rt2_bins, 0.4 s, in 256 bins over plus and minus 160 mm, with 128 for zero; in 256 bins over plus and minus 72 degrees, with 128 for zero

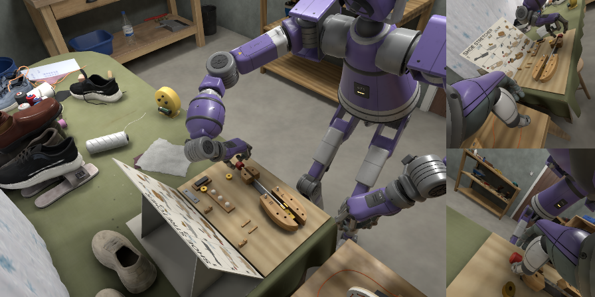R 425 -220 792, -26 4 -97, -95 16 26, 39, tips 14 20 125, 24 73 125, 7 74 125, -10 41 62. L 471 213 870, 0 0 -100, -64 76 0, 42, tips 15 -18 124, 24 -75 126, 6 -75 125, -10 -40 66. Base. Camera 1008 325 1595, -50 -53 -68, -67 74 -8

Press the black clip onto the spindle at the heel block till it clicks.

0 128 128 132 128 128 128 151 128 128 128 128 128 128 128 128 128 128 128 129 128 128 128 128 128 128 142 128 128 128 128 128 128 128 128 128 128 128 128 128 128 128
